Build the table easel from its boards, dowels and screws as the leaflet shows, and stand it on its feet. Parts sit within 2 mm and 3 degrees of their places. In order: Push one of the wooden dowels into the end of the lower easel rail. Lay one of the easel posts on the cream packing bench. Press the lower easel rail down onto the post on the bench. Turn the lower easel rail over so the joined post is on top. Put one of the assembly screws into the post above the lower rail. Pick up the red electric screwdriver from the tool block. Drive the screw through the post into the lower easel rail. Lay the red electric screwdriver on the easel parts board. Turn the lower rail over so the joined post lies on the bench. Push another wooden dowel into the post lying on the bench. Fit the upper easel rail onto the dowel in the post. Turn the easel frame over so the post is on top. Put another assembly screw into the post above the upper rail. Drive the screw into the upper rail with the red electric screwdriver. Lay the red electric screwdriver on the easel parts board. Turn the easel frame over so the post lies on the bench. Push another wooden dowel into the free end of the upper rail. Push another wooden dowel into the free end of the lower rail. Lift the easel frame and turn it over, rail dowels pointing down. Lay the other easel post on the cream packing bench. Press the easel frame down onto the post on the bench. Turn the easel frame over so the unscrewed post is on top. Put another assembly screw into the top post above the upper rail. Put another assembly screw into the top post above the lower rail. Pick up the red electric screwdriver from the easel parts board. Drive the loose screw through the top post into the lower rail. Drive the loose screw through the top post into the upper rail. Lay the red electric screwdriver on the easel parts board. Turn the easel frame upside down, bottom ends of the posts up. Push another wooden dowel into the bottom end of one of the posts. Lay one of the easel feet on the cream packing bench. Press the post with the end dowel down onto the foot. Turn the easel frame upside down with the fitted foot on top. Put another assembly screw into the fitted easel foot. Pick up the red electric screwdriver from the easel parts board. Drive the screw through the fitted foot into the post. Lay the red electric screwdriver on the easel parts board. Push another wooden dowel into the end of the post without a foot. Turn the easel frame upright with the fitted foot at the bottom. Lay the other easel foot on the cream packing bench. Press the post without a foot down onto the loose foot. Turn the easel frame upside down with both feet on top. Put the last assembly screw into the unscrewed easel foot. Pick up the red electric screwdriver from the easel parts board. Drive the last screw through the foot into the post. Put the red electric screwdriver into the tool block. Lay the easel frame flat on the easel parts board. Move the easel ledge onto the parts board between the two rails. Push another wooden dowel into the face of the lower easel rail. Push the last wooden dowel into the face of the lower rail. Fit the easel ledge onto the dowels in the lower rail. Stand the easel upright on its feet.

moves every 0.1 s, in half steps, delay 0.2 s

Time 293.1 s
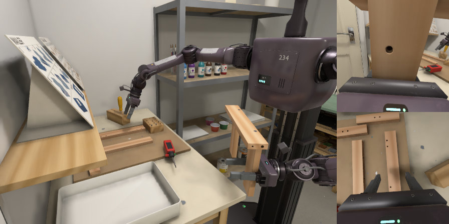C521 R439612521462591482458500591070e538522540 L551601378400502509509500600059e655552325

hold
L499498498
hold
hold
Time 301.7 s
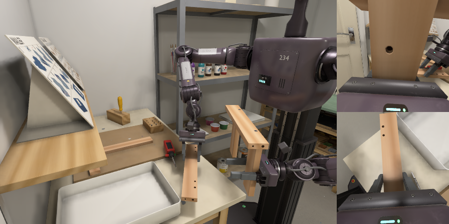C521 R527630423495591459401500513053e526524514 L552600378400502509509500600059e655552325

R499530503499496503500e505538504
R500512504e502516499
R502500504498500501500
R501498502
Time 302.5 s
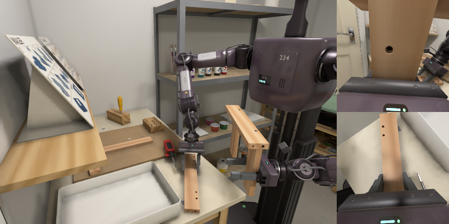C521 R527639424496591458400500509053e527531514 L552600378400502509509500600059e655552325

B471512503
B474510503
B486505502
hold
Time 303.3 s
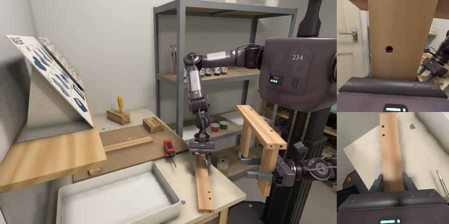C521 R538640423497591458400500508053e538531514 L563601378400503508508500600059e667553326

hold
hold
hold
hold
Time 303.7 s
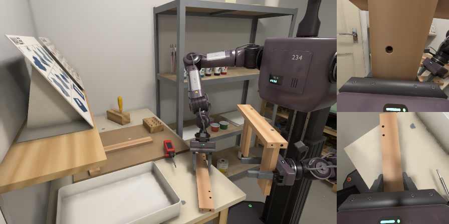C521 R540639424496591459400499508053e538531514 L565600378400502508508500600059e668552326

hold
hold
R505490504 L505492502
R503486505 L504492503
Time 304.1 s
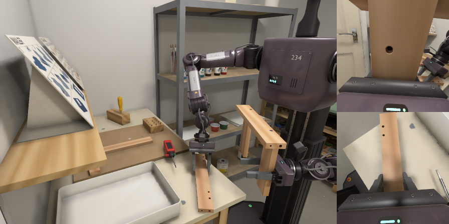C521 R539639424496591459400500509053e538531514 L564600378400502508508500600059e668552326

R502490504 L502502504
R502496504 L503516505
R502504504 L503534505
R504514503 L504546507
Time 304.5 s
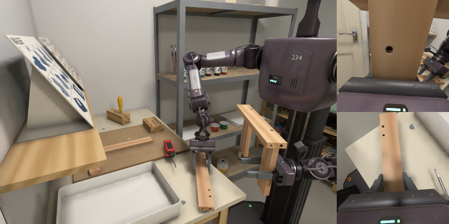C521 R540638424496591459400500509053e538530515 L565601379400502508508500600059e667553327

R504518503 L503538505504502498500
R502518504 L503524505
R503516505 L502510504
R502512504504500500517
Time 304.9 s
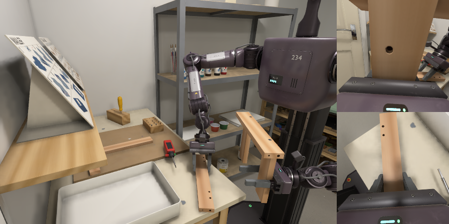C521 R540641424496590457400500508053e538533515 L565610379400502509509500600059e665558329

hold
hold
hold
hold
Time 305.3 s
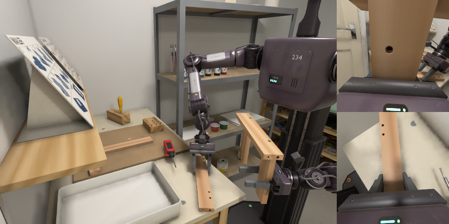C521 R540642424496590457400500508053e538533515 L565610380400502509509500600059e665559329

hold
hold
hold
hold
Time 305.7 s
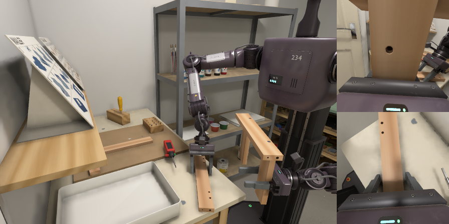C521 R540643424496591458400500508070e538534514 L565610379400502509509500600059e665559329

hold
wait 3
R502498504 L502496504
hold
hold
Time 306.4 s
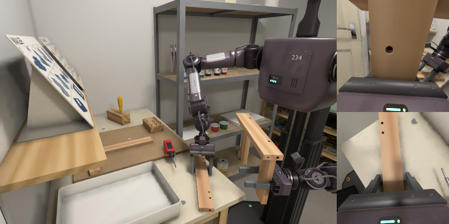C521 R540643425496591458400500508070e538533514 L565610379400502509509500600059e665559329

R501500502
hold
R501498502
R501492502
R501482502
R501468502
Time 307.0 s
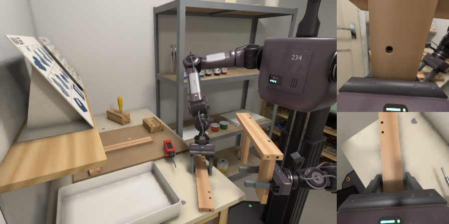C521 R540642425496591458400500508070e538533514 L565610380400502509509500600059e665559329

R501454502501496502460e498472505
R502442499504488503460e496460493
R500432496509478504460e493452488
R496424493514468509500 L501498502
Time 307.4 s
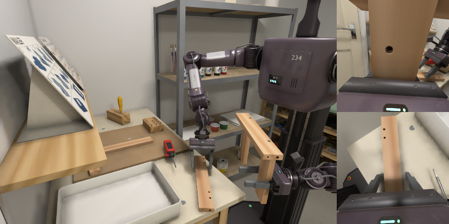C521 R540633425497591459400498504070e538527516 L565610380400502509509500600059e665559329

R496422493516458514500
R495422491517452516500
R494422489518448513500
R493420490519448510500e503432449
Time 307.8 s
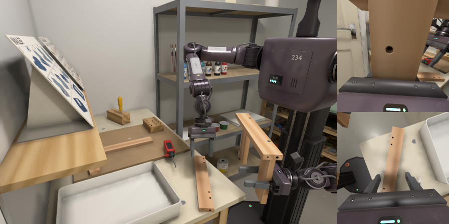C521 R538616423499595469404490474070e537515511 L565610380400502509509500600059e665559329

R494420492519448510460
R494420492519448510460
R495420491517448507500 L496496505
R494420492516448505500 L476488510
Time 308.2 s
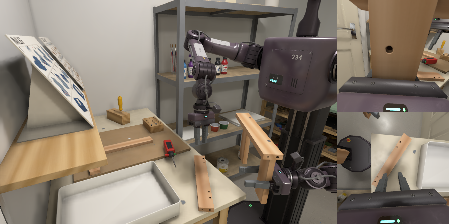C521 R537599420500598483423489437024e539501501 L565610380400502509509500600059e665559329

R494422492516448505500 L450484517
R494430492515454503500e526446450 L423492525
R495442494513462502500e526454455 L408504530
R496460497510474502500 L400508532
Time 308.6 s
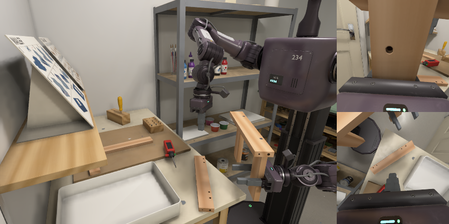C521 R535582418501600495453496412000e544488492 L554609382400502509509500600059e659562331

R498476501505484502500 L400510532e423530534
R500488504 L408508530
R502496504500498500500 L422504527504500498500
L447502519
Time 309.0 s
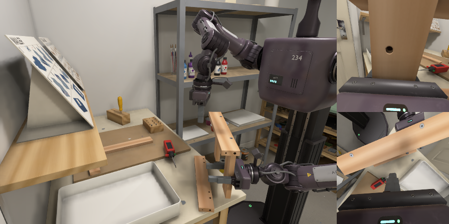C521 R534576417500600500466500406000e547484489 L532612388400502509509500600059e643569337

L470500511
L488498504
hold
hold
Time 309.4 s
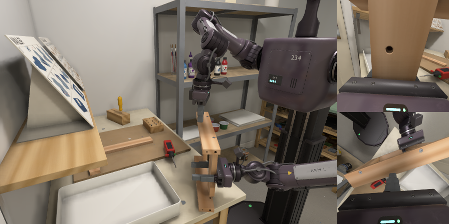C521 R534576417501600500466500406000e547484489 L523613391400502509509500600059e637571341

hold
hold
R506500503 L503500501503500501500
R512502501 L504502503
R520504499501500502500 L504504503503500501500
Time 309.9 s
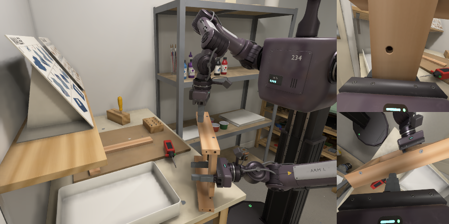C521 R534576417501600500466500406000e546484489 L523613391400502509509500600059e637571341

R529504499 L504504503
R535506498 L504506503503500501500
R535508498 L502506504
R529510499 L501506502
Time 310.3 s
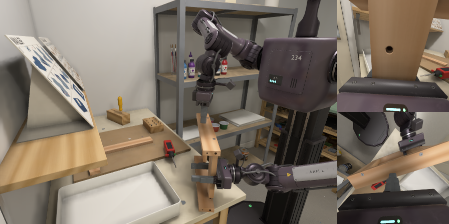C521 R539577417500600500466500406000e546484488 L523614391400500509509501600059e637572342

R521510500 L501504502
R512510501 L503502501502500499500
R505510502
R504510503
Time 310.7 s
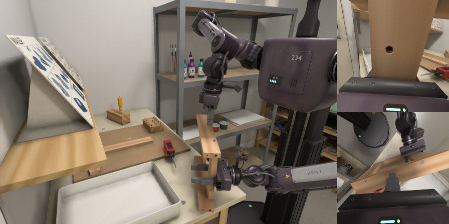C521 R544580416500600500466500406000e546485487 L523616391400500509509500600059e637573343

R504508503
R501506502
hold
hold
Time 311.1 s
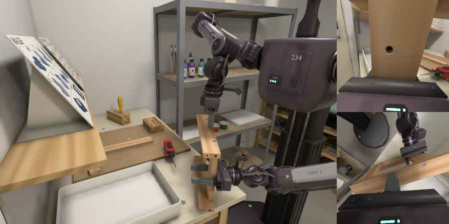C521 R544582416500600500466500406000e545486487 L523616391400500509509500600059e637573343

hold
R504500503
R504502503
R501504502
R501506502
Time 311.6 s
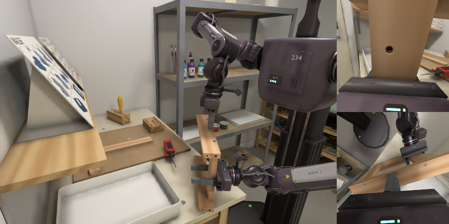C521 R544582416500600500466500406000e545487487 L523616391400500509509500600059e637573343

R503508501
R503508501
R503512501 L502500504
R501516502
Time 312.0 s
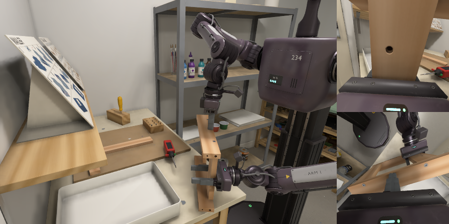C521 R544584416500600500466500406000e545487486 L523616391400500509509500600059e637573343

R501518502
R503522501 L502498504
R504526503 L502500504
R504528503
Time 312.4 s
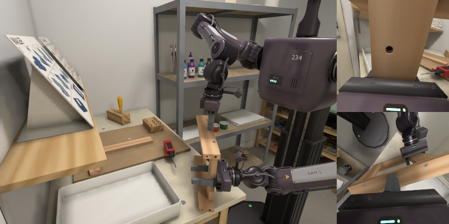C521 R544584416499600500466500406000e545488486 L523617391400500509509500600059e637573344

R503530501 L502498504
R501534502 L502500504
R501538502
R503540501e494514489 L502498504
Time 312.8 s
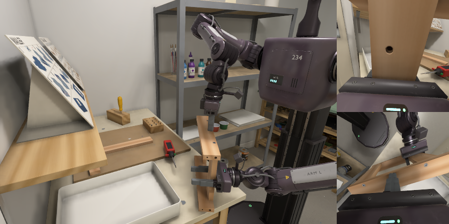C521 R544585416499600500466500406000e544488486 L523617391400500509509500600059e637574344

R503542501
hold
hold
R503544501
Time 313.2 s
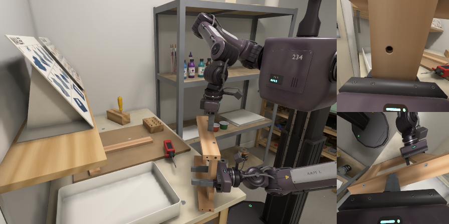C521 R544585416499600500466500406000e545488485 L523617391400500509509500600059e636574344

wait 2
R503536501
R503526501
R502508504
R502488508500502500520
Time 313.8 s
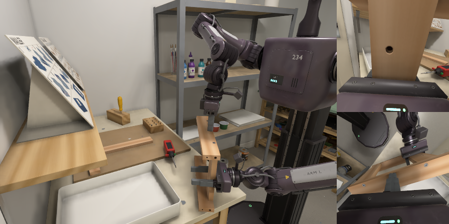C521 R544585416499600500466500406000e545488485 L523618391400500509509500600059e637574344

R496472522500510500500
R487462541498518501500
R475472565498526501500
R467486583500534500500e501500574 L503498501
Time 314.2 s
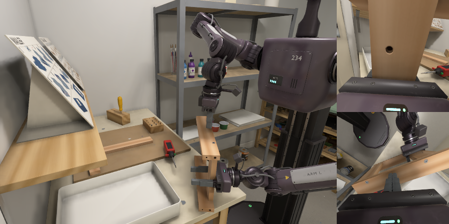C521 R542580421500600500459500409015e545486491 L523618391400500509509500600059e637574344

R460494591500540500500e503504580
R459498594500542500500e506512580
R460500596500542500500e510518579
R460500596500542500500e513520577
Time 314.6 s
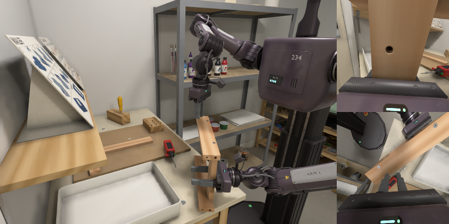C521 R533579440500600500435500424020e546487510 L523618391400500509509500600059e637573344

R459498594500542500500e517520570
R460500596502542499500e518522565 L502496504503500501500
R460500596503542501500e521524561 L503486505511500499500
R459504594501542502500e523526556 L503472510520500499500
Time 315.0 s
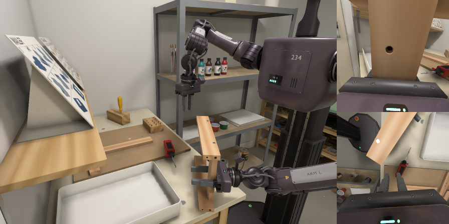C521 R523579461500600500414500449020e550492528 L523618391400500509509500600059e637573344

R460508591500542500500e522526550 L502462517537500497500
R462514592500542500500 L504466525551500494500
R462522590501542502500 L506472529559500492500
R462528588503542501500 L504476529559500492500
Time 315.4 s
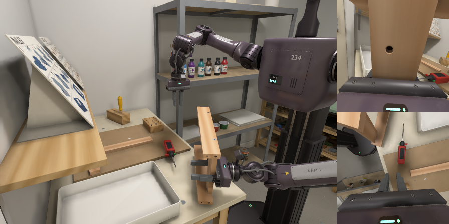C521 R513581481500600499402500479020e555498541 L523612395400500509509477597059e638574343

R463536585503542501500 L504482529560500493500
R465542584501542502500e509524518 L505490531558500494500e500516518
R465542584500542500500e507520514 L507496530557500493500e500516521
R464542582501542502500 L507498530557500493500e503518523
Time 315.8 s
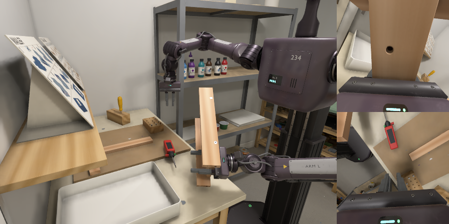C521 R504589500500600500401500512020e558505548 L524609402400500509507437577059e640577347

R465544584501542502500e498528505 L507502530557500493500e504522525
R465544584501542502500e495534503 L504504529555500494500
R464544582501540502500e488528495 L504506529555500494500
R464544582501540502500e486522491 L507508530555500494500
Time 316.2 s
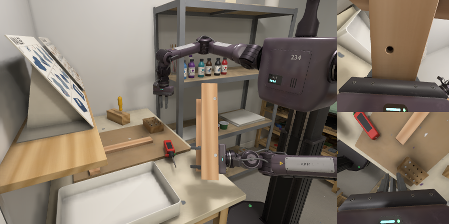C521 R495599519500600500410500543020e559512550 L524610408400500509504410543059e641582352

R464542582501542502500e481522485 L507504530555500494500
R466542581500542500500 L506498529554500492500
R468536573501538502500 L504488529553500493500
R475530560501530502500 L504480529553500493500
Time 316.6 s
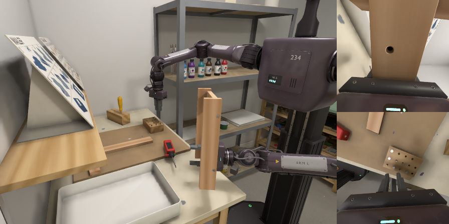C521 R486609537501600500428501569020e556516548 L525611415400500509500400499059e644587358

R483520541501520502500 L507474530554500494500
R492510524501512502500 L507474530549500495500
R498502510501506502500 L507478530547500495500
L507480530549500495500
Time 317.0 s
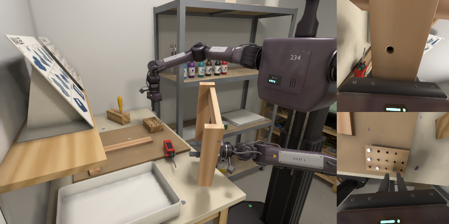C521 R481615547500600500441500580020e552519543 L525607422400500508497410456059e646590364

L508486532548500493500e502512530
R505498497500500500500 L505490531548500493500e502510533
L504496529549500495500e505512536
L506504529548500493500e507512539
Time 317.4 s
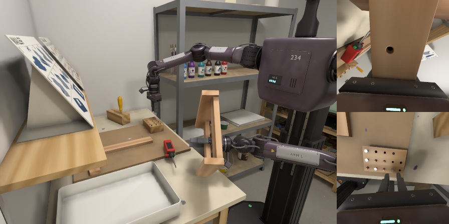C521 R481615548500600500441500581020e552519543 L526604429400499508494437422059e648593371

R504496500 L506510529548500493500e508512541
L507514530546500494500e506510542
L507520526540500495500e504508538
L505520522531500495500e502506535
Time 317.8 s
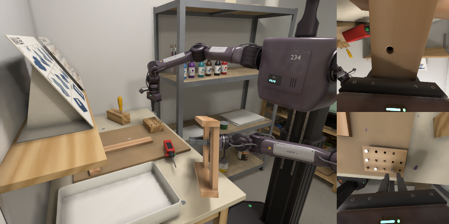C521 R481615548500600500441500581020e552519543 L526607436400500508492477403059e651596380

L505518513520500496500e500504525
L505514509510500497500e497502515
L504510503e495500507
L503506501e493500504
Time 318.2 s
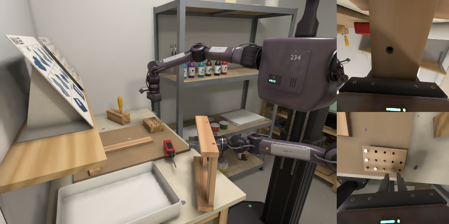C521 R481615548500600500441500581020e552519543 L526611439400499508492499400059e653597386

L504506500e494500501
Le496500500
hold
hold
hold
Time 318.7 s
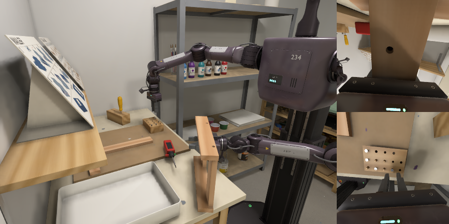C521 R481615548500600500441500581020e551519543 L526612439400500508492500400059e653597387

hold
R504496498
R505496497
R505498497
R504498498
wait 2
R504506498 L504508500
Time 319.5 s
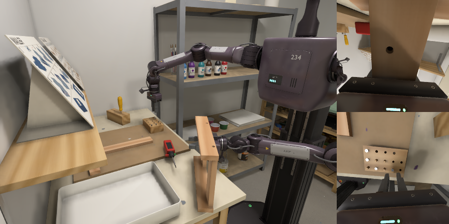C521 R481615548500600500441500581020e552519543 L526612439400500508492500400059e653597387

R504514498
R504528498e493524490 L504510500493500499500
R504538498e490530489
R504542500 L504512500
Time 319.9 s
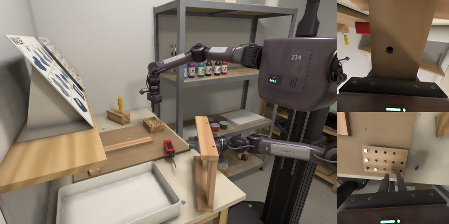C521 R481619547500600500441500581020e551522542 L526612439400500508492500400059e653597387

R501534497 L504514500
R502524499
R502514499
hold
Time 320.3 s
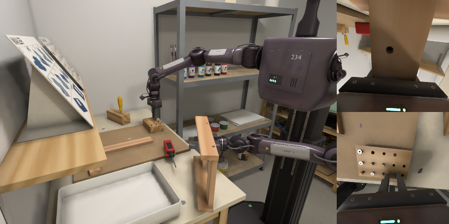C521 R481627547500600500441500581020e549526540 L526612439400500508492500400059e652597387

hold
R502498499500500500480
hold
hold
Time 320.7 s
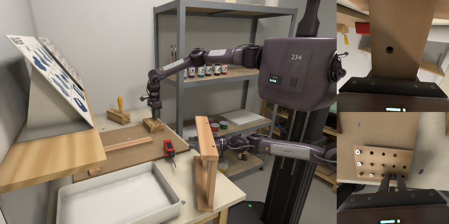C521 R481628547500600500441500581020e549526540 L526612439400500508492500400059e652597387

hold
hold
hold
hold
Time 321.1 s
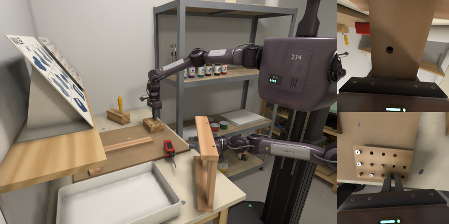C521 R481628547500600500441500581008e549526540 L526612439400500508492500400059e652597387

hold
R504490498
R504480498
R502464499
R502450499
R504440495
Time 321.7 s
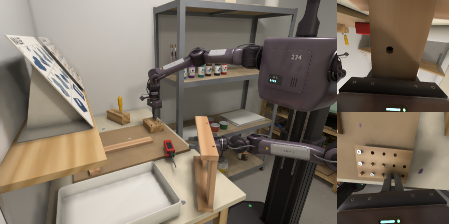C521 R481625547500600500441500581009e550525541 L526612439400500508492500400059e652597387

R507436487
R515440468500496500500
R521450446500492500500
R526460425499488498500
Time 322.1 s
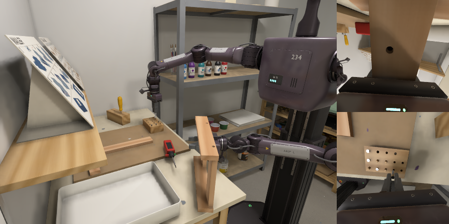C521 R482612545500600500441500581008e554520546 L526612439400500508492500400059e652597387

R532468411499486498500
R535470403500484500500
R537470402500484500500e503488501
R537472402499486498500e494484492
